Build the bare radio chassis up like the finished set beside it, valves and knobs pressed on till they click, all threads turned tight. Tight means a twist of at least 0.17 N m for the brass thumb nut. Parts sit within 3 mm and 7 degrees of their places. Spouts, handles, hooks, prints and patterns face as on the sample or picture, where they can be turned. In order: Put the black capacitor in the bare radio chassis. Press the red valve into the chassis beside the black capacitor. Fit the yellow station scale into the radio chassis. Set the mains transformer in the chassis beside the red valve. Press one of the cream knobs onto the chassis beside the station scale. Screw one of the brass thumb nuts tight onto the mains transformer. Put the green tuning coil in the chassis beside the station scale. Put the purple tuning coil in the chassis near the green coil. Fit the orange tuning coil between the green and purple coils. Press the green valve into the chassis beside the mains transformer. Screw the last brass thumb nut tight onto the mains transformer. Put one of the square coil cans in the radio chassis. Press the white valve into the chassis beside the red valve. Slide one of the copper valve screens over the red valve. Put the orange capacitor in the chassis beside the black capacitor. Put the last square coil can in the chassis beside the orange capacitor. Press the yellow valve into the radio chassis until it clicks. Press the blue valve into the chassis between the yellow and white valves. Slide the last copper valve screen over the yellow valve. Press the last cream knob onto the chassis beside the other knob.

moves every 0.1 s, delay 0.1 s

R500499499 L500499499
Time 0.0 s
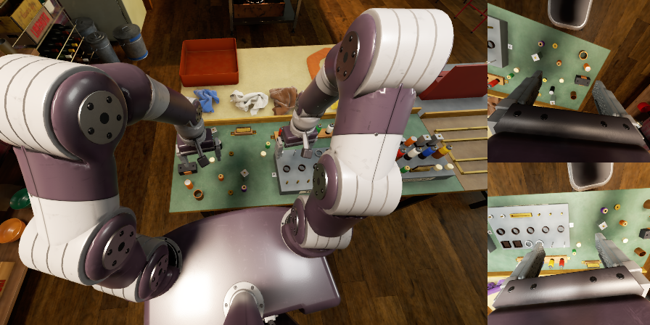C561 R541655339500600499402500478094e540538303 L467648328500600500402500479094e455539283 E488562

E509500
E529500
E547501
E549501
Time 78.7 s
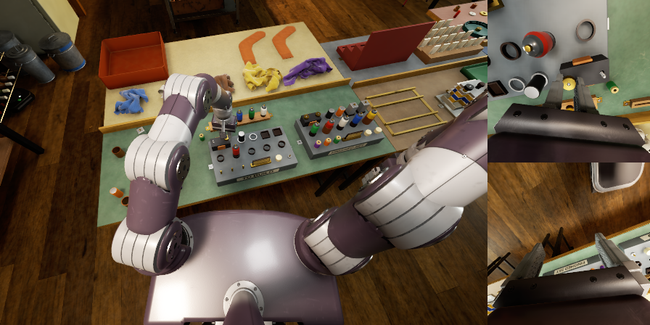C562 R612660312500600500400500500094e580546288 L481690379500600500407500537024e469584332 E500562

L500499498500554500500
L500499498500554500500
L499499498500554500500
L499499498500555500500
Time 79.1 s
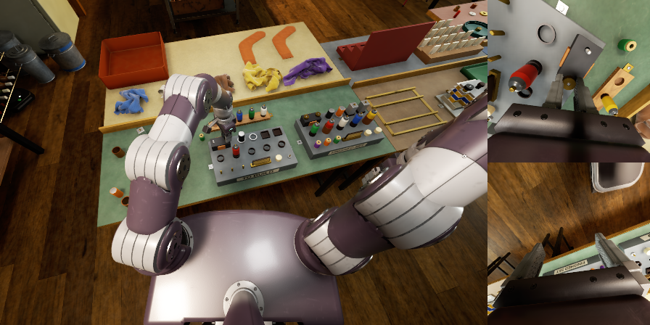C562 R612660312500600500400500500094e580546288 L481690379500600500464500593024e469584332 E500562

L499499498500555500500
L499499498500555500500
L499499498500555500500
L499499498500554500500
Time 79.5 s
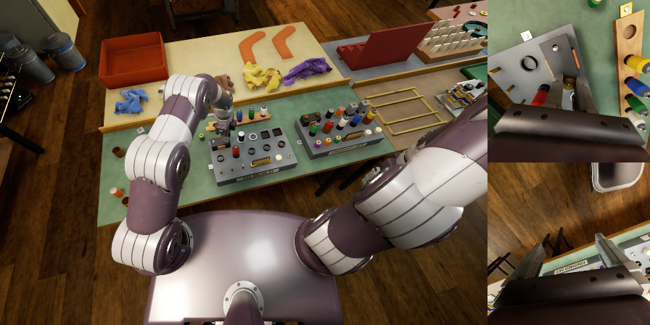C562 R612660312500600500400500500094e580546288 L481691379500600500545500589024e469584332 E500562

L499499499500554500500
L499499499500554500500
L499499499500555500500
L500499499500543500500
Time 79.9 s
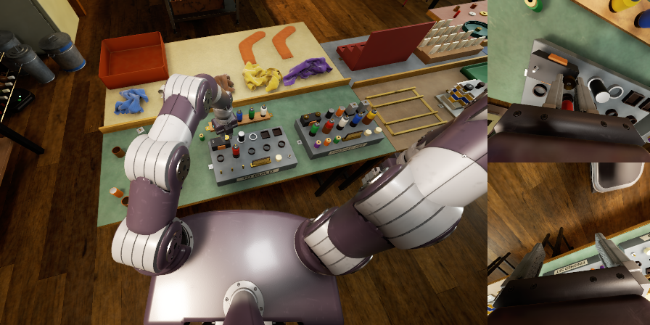C562 R612660313500600500400500500094e580546288 L481691379500600500596500527024e469584332 E500562

L500499499500520500500
hold
hold
L500499499500499501511
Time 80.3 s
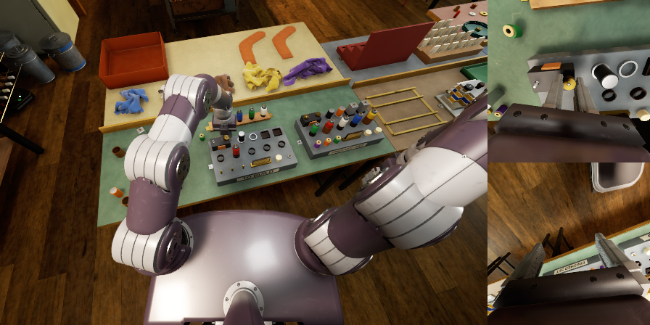C562 R612660313500600500400500500094e580546288 L481691379500600500600500498024e469584332 E500562

hold
L499499499500496500500
L498499499500477500500
L498499499500456500500
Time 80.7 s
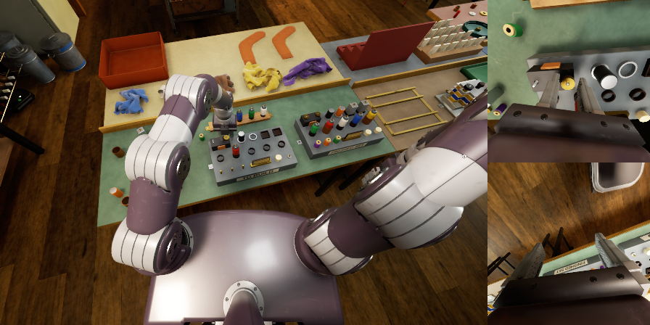C562 R612660313500600500400500500094e580546288 L481691379499600500600501506035e469584333 E500562

L499499499500447500500
L499499499500446500500
L499499499500446500500
L499499499501445500500
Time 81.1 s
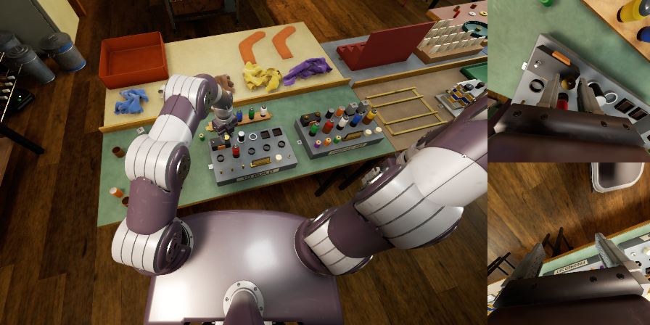C562 R612660313500600500400500500094e580546288 L481690379499600499566501575035e469584333 E500562

L499499499501445500500
L500499498500446500500
L499499499500446500500
L499499499500445500500
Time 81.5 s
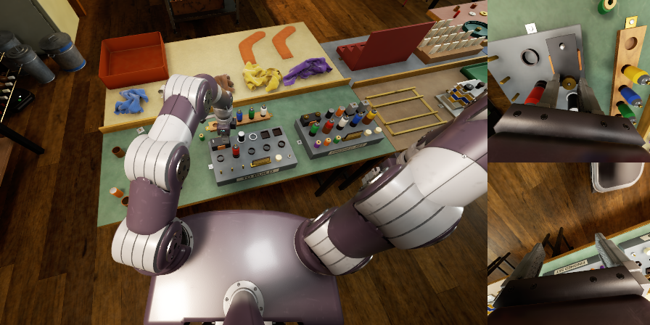C562 R612660313500600500400500500094e580546288 L481690379500600500489500599035e469584332 E500562

L499499499500445500500
L499499499500445500500
L499500499501446500500
L499500499501446500500
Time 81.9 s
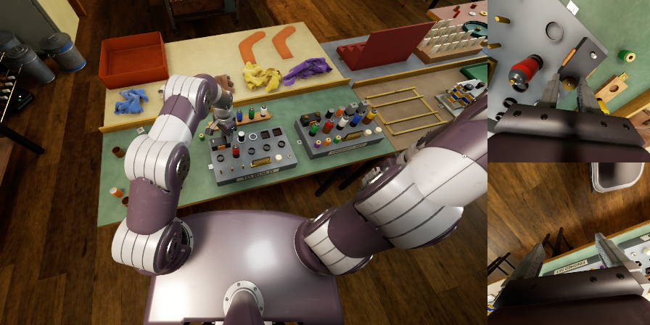C562 R612660313500600500400500500094e580546288 L481690379500600499419500558035e469584332 E500562

L500499499500446499500
L500499499500445499500
L499499499500445500500
L499499499500446500500
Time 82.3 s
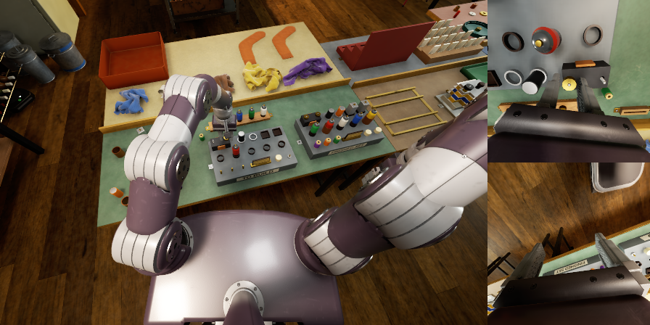C562 R612660313500600500400500500094e580546288 L481691379500600500402500479035e469584332 E500562

L499499499500446500500
L499499499500445500500
L499499499501445500500
L499499499501446500500
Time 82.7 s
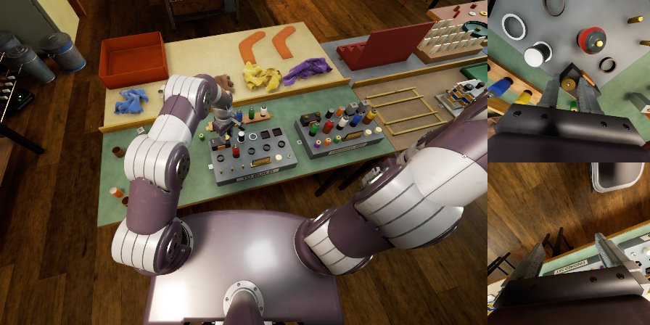C562 R612660313500600500400500500094e580546288 L481690379500600500450500413035e469584332 E500562

L499499499500446500500
L499500499500445500500
L499500499500445500500
L499499499501446500500
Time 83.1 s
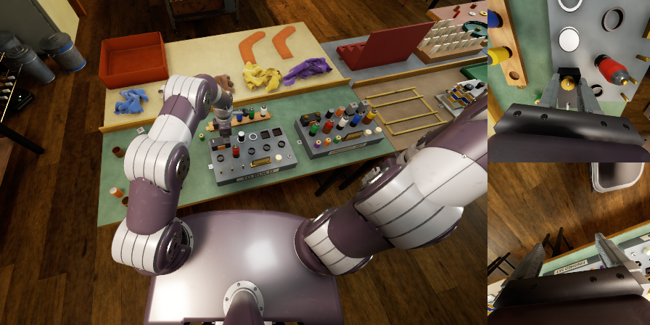C562 R612660313500600500400500500094e580546288 L481691379500600500530500405035e469585332 E500562

L499499499501446500500
L499499499500449500500
L499499499500468500500
hold
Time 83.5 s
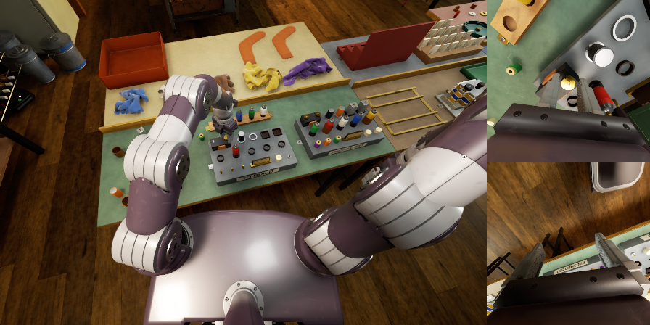C562 R612660313500600500400500500094e580546288 L481690379500600500588500452035e469584332 E500562

hold
L499499499500500500466
hold
hold
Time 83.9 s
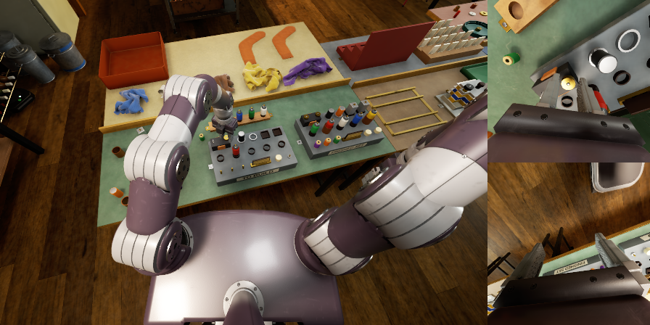C562 R612660313500600500400500500094e580546288 L481690379500600500590500456023e469584332 E500562

hold
L500499499500504500500
L500499499500524500500
L500499499500544500500
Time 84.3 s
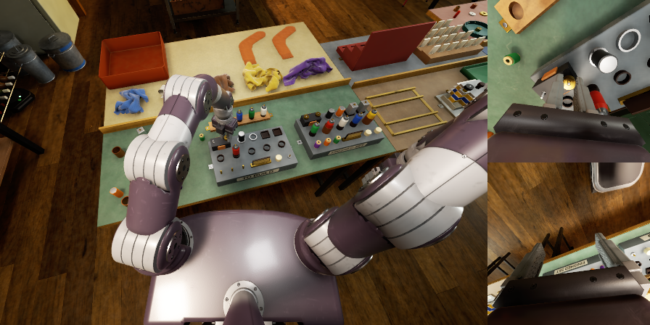C562 R612660313500600500400500500094e580546288 L481690379500600500586500449022e469584332 E500562

L500499499500553500500
L500499499500555500500
L500499499500555500500
L500499499500555500500
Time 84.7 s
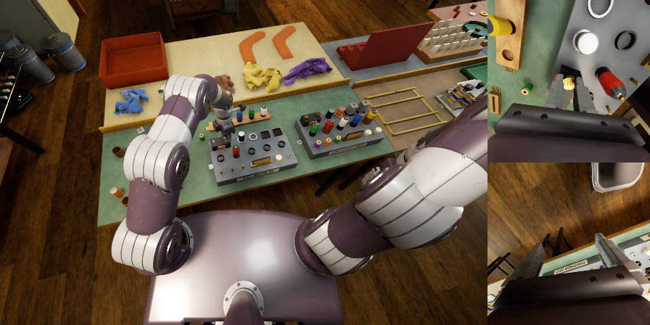C562 R612660313500600500400500500094e580546288 L481690379500600501524501403022e469584332 E500562

L500499498499555500500
L500499498499555500500
L500499498499556500500
L500499498499555500500
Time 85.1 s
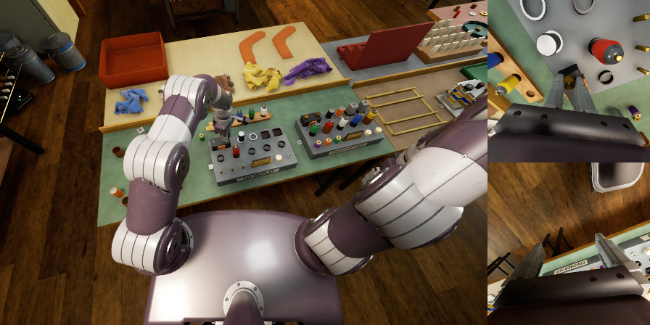C562 R612660313500600500400500500094e580546288 L481690379500600501445501417022e469584332 E500562

L500499498499555500500
L500499498499555500500
L500499498499555500500
L500499498499556500500
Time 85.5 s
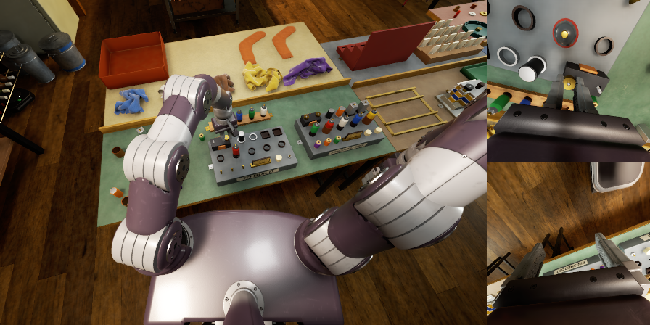C562 R612660312500600500400500500094e580546288 L481691379500600500401500484022e469584332 E500562

L500499498500556500500
L500499498500555500500
L500499498500555500500
L499499498500555500500
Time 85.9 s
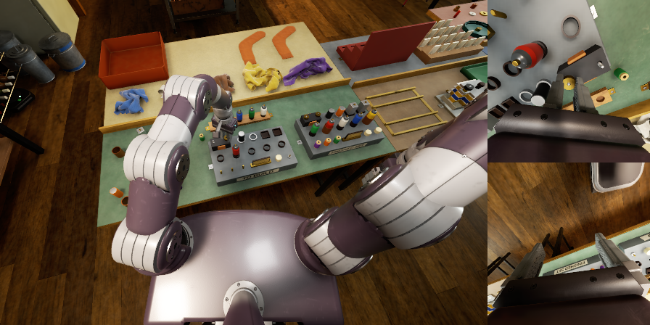C562 R612660312500600500400500500094e580546288 L481691379500600500422500563022e469585332 E500562

L499499498500555500500
L499499498500555500500
L499499498500555500500
L499499498500555501500
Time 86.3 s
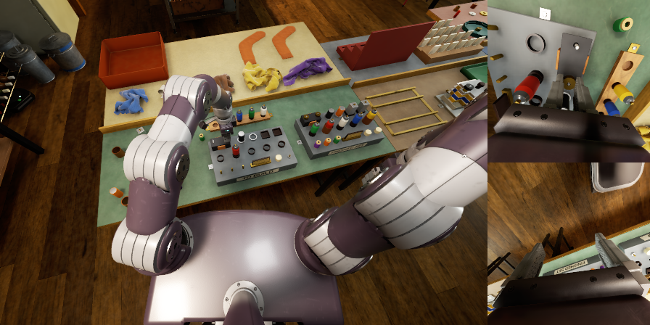C562 R612660312500600500400500500094e580546288 L481691379500600500495500600022e469585332 E500562

L499499498500555501500
L499499498500555500500
L499499499500554500500
L499499499500554500500
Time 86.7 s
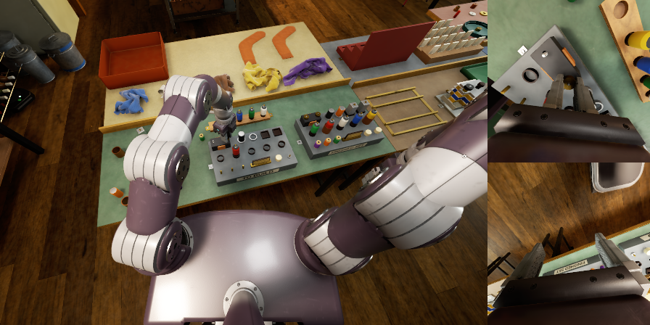C562 R612660313500600500400500500094e580546288 L481691379500600500571500571022e469585332 E500562

L499499499500555500500
L499499499500551500500
L499499499500531500500
L500499499500511500500
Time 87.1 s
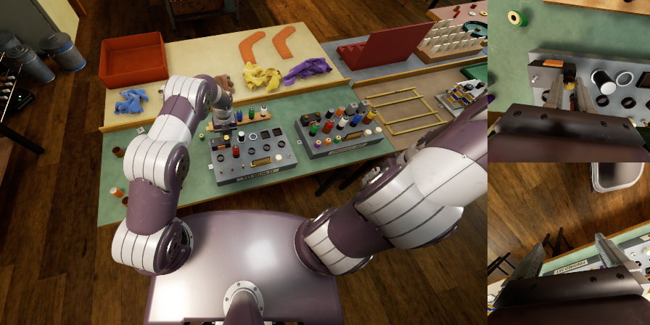C562 R612660313500600500400500500094e580546288 L481691379500600500600500503022e469584332 E500562

hold
hold
L500499499500500500512
hold
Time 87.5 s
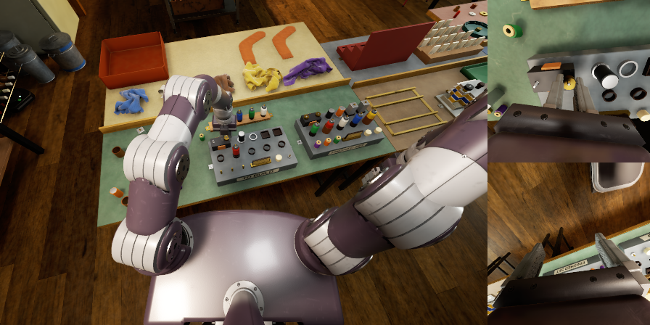C562 R612660313500600500400500500094e580546288 L481691379500600500600500499022e469585332 E500562

hold
hold
L498499499500496500500
L498499499500477500500
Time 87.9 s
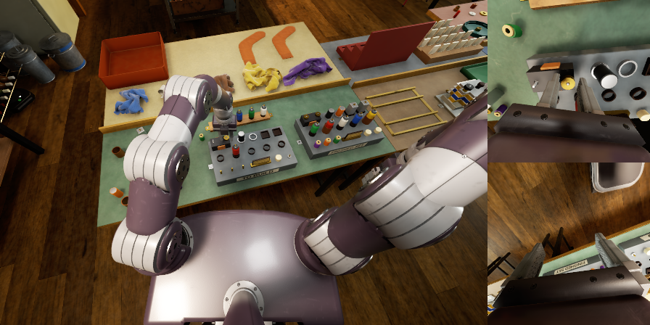C562 R612660313500600500400500500094e580546288 L481691379500600500600500499034e469585332 E500562

L499499499500456500500
L499500499500447500500
L499500499500445500500
L499499499500445500500
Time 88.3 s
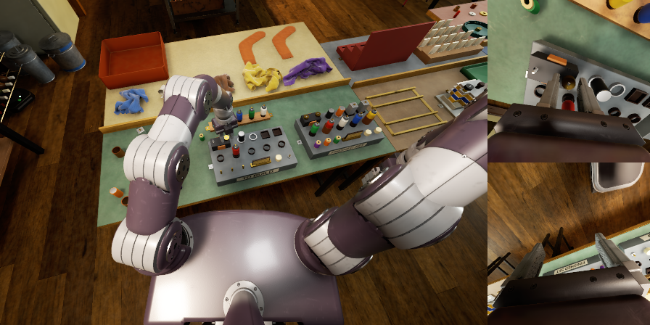C562 R612660313500600500400500500094e580546288 L481691379500600500580500560034e469585332 E500562

L499499499500446500500
L499499499500445500500
L499499499500445500500
L500499499500445500500
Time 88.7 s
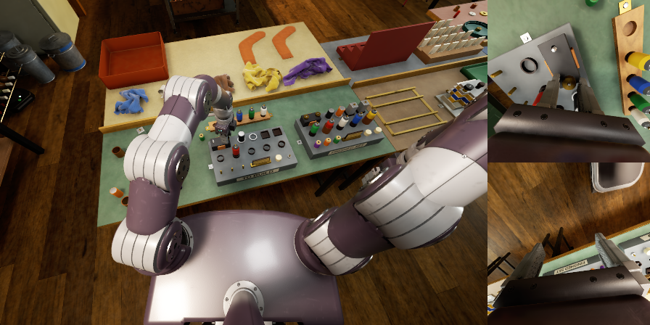C562 R612660313500600500400500500094e580546288 L481691379500600500510500600034e469585332 E500562

L500499499500445500500
L499499499500445500500
L499499499500445500500
L499499499500446500500
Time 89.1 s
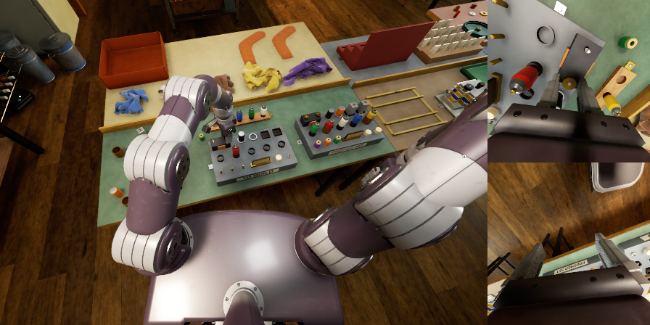C562 R612660313500600500400500500094e580546288 L481691379500600499432501574034e469585332 E500562

L499500499500446500500
L499500499501446500500
L499499499501446500500
L499498499500445500500
